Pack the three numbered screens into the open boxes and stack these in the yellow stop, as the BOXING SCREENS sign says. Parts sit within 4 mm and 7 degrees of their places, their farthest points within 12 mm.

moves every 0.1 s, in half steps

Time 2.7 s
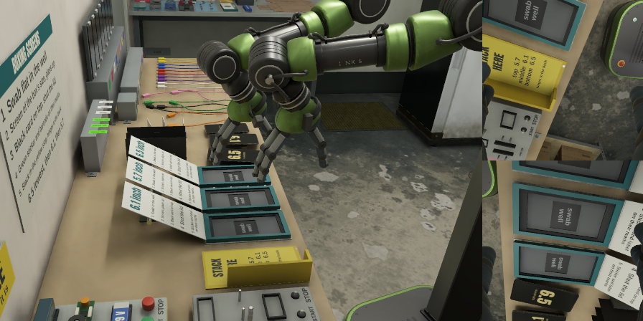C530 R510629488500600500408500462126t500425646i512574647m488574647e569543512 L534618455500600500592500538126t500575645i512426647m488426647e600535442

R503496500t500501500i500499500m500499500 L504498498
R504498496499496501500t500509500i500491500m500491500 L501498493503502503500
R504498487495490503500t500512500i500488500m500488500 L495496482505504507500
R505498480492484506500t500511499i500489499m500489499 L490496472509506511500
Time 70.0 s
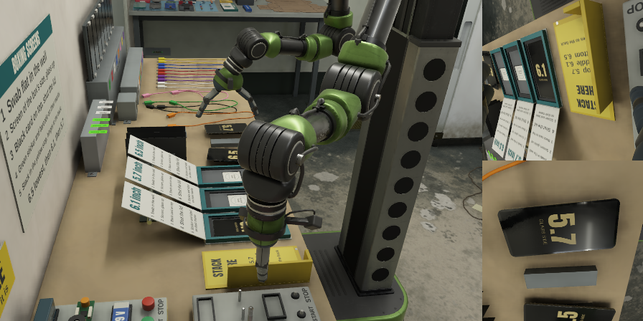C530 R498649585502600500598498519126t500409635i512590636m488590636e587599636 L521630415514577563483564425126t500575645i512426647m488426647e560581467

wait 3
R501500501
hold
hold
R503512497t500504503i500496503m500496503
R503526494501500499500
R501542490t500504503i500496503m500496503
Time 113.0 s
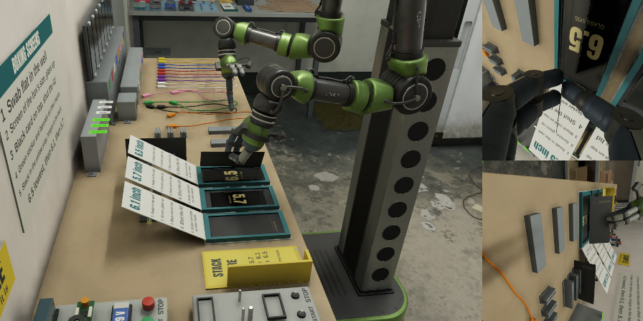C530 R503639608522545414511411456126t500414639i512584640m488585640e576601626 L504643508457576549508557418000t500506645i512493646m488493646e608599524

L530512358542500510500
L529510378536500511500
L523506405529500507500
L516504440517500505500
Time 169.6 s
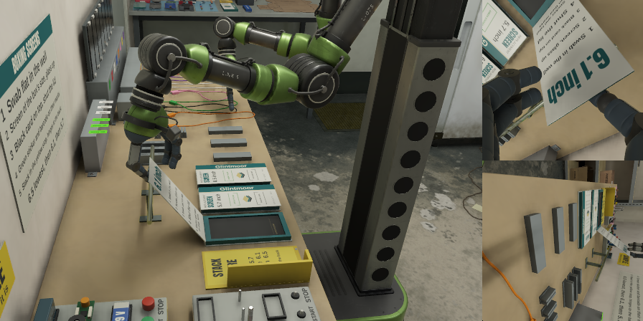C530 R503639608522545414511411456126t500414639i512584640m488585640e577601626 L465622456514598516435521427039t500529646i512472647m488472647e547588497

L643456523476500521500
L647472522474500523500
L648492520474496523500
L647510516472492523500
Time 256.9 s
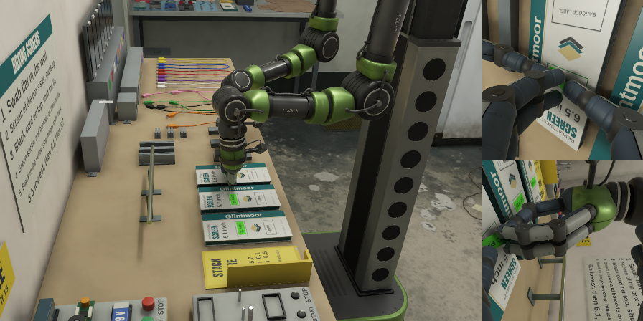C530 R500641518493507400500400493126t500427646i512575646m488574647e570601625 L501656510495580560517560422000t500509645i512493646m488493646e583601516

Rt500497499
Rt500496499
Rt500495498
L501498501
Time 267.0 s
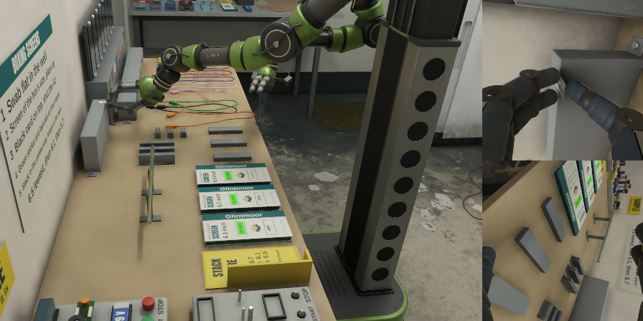C530 R521638578477547415488412454126t500425646i512575646m488574647e616590637 L412637574405528486528596504005t500511646i512489647m488489647e534577545

Lt500494500i500506500m500506500
Li500505500m500506500
Lt500498499i500503499m500502499
hold
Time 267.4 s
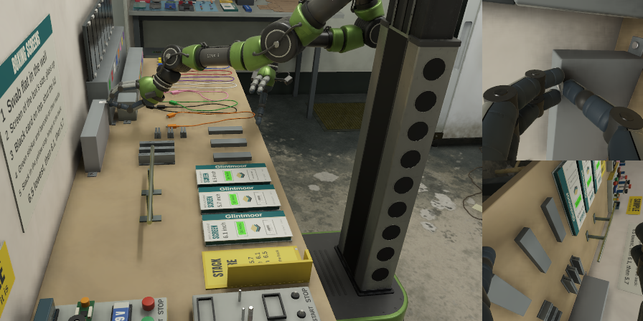C530 R521637578477547415488412454126t500425646i512575646m488574647e616590637 L412637574405528486528596504000t500508646i512493648m488492647e534577545

Lt500498498
L504496498i500501499
L507488498t500498499
L511482497
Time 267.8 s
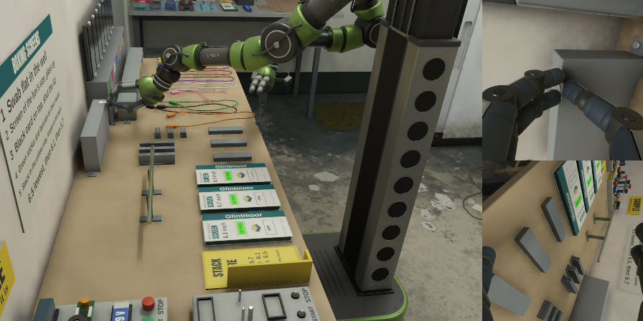C530 R521638578477547415488412454126t500425646i512575646m488574647e616590637 L412637574405528486528596504000t500508645i512493647m488492647e534577545

L526476491500508497500
L544472483500516497500
L572474468500528494500
L594476455498538493500
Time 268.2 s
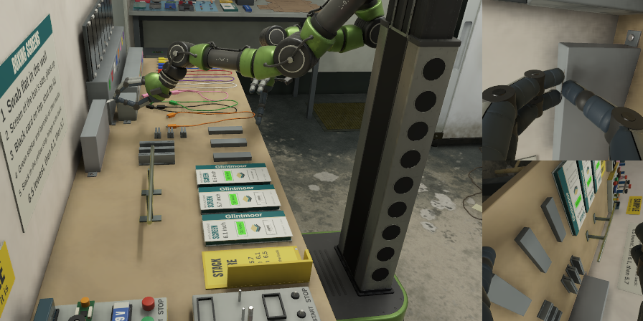C530 R521637578477547415488412454126t500425646i512575646m488574647e616590637 L419633572405530495530595501000t500507645i512493647m488492647e543585540

L610478446500546492500
L617478444498550490500i500502499
L619482442498550490500
L617488441495550490500
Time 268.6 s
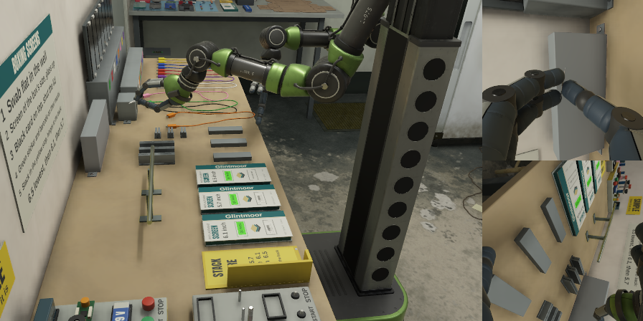C530 R521637578477547415488412454126t500425646i512575646m488574647e616590637 L438630564409536519535593492000t500507645i512493647m488492647e562596528

L613498437494550489500
R501500499 L611506433489548488500
R499500489497500500500 L609516429487548488500
R500498473494498500500 L609522429485548487500
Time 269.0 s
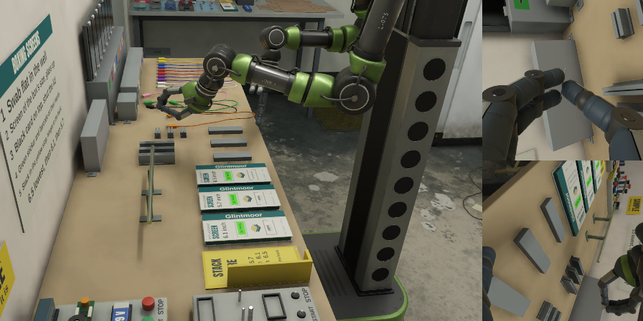C530 R521638577477547415488412455126t500425646i512575646m488574647e615590637 L454631555418543538537590479000t500507645i512493647m488492647e577600521

R495496442486494504500 L608526427485548487500
R491494411478490504500 L606526426485548487500
R486492383471486506500 L606526426482546487500
R483490366468484506500 L605528428482546487500
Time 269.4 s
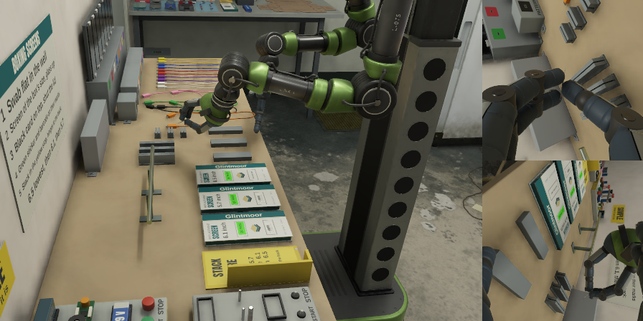C530 R519636563481536409492407465126t500425646i512575646m488574647e609593641 L473636543436553555536584460000t500507645i512493647m488492647e587601518

R485490358468484506500 L605528428482548487500
R485490355465484506500 L605528428484548485500
R485490358465484506500 L605526428484548485500
R486490366468484506500 L607528429482548487500
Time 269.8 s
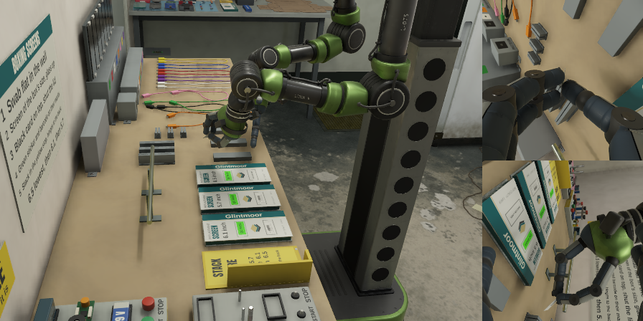C530 R517635540488518402497402483126t500425646i512575646m488574647e595597641 L490641532456563564529577444000t500507645i512493647m488492647e594601518

R488492393475488504500 L607528429482546487500
R493494421480490504500 L607528429482546487500
R496496456 L604526432482546487500
L597524437484544488500
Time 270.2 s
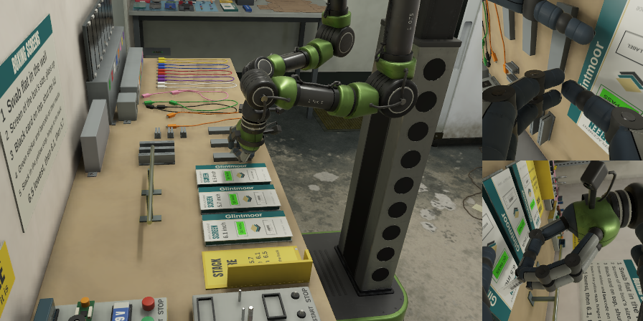C530 R516634528493508401499400492126t500425646i512575646m488574647e585600637 L506645522474570566520571432000t500507645i512493647m488492647e599600520

R501498493 L579520450488536489500i500501500
R501498499 L557514463491526492500
L534508480494516495500
L516504491
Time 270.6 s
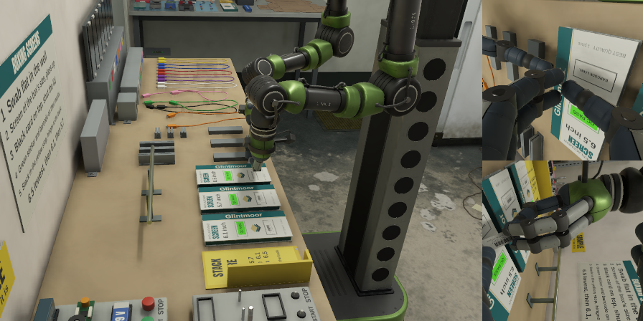C530 R516634527494507400499400493126t500425646i512575646m488574647e585600636 L517648515490575565511566426000t500507645i512493647m488492647e601600522

Li500502499
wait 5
R503500503
hold
hold
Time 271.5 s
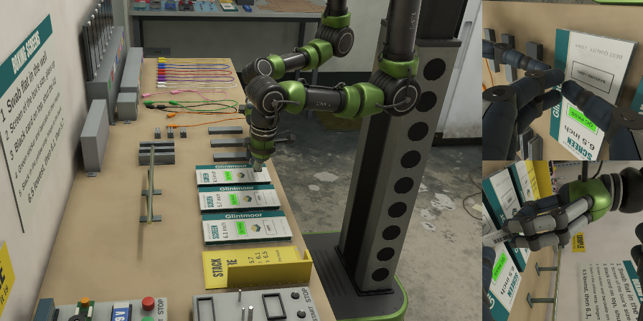C530 R516634527494507400499400493126t500425646i512575646m488574647e585600637 L517648515490575565511566425000t500507645i512493647m488492647e601600522

hold
L501504501
L501508501497500500500
L503516500496500502500
L503522500493500502500
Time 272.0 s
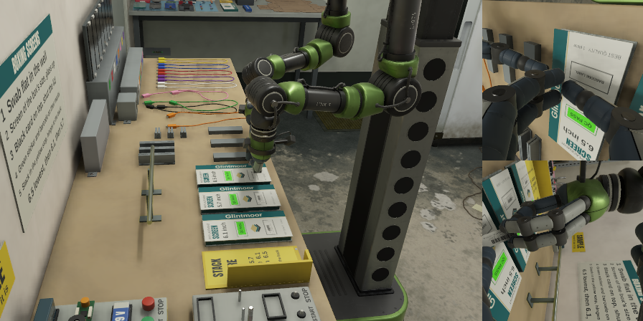C530 R516634527493507400499400493126t500425646i512575646m488574647e585600637 L517649515490576564511565425000t500507645i512493647m488492647e602600522

R501502496 L503522500493500502500
R502504491 L501520499492500500500
R502510483 L503516494492500500500
R504514477 L502514491
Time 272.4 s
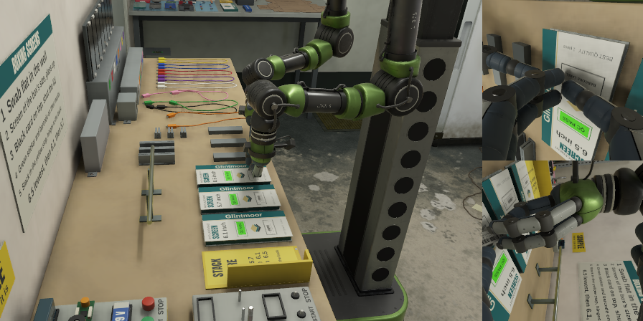C530 R516634526493507400499400493126t500425646i512575646m488574647e584600636 L517653515490579561510562422000t500507645i512493647m488492647e603600522

R506518473 L504512493494500500500
R507520474 L504512493494500500500
R503518479 L504514493
R502518486 L503514494496500499500
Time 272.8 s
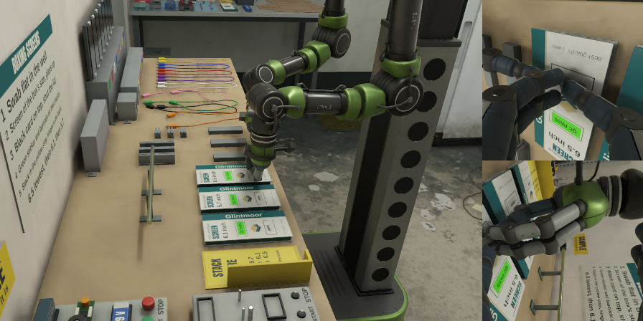C530 R517637522494507400499400493126t500425646i512575646m488574647e582600635 L518655513490580559510559420000t500507645i512493647m488492647e603600522

R502516491 L503510497
R503516494 L501506499
R503512497
R503508497
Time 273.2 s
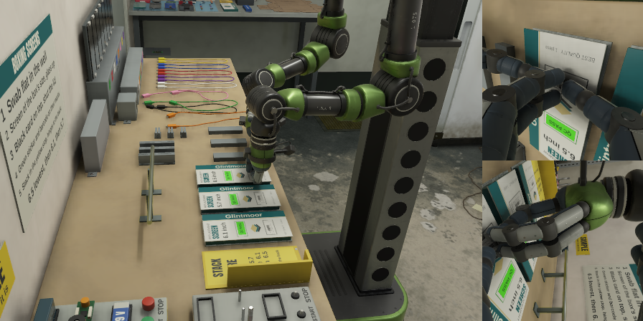C530 R517640521493507400499400493126t500426646i512575646m488574647e580600634 L518657513491581558511559420000t500507645i512493647m488492647e603600522

hold
Rt500498499
Rt500497499
hold
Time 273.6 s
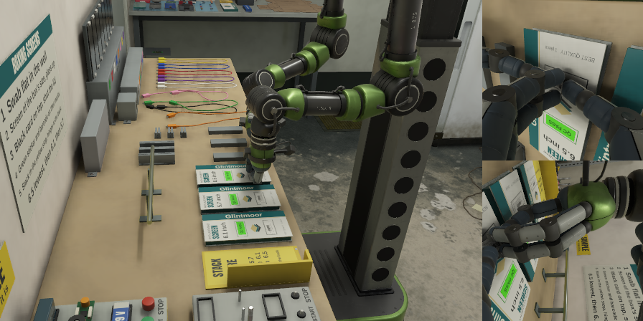C530 R517640520493507400499400493126t500427646i512575646m488574647e580600634 L518657513491581558511559420000t500507645i512493647m488492647e603600522

Rt500496498
Rt500496498
Rt500496498 L501498501t500499500i500501500
R501500501 L500496506t500501500i500501500m500501500
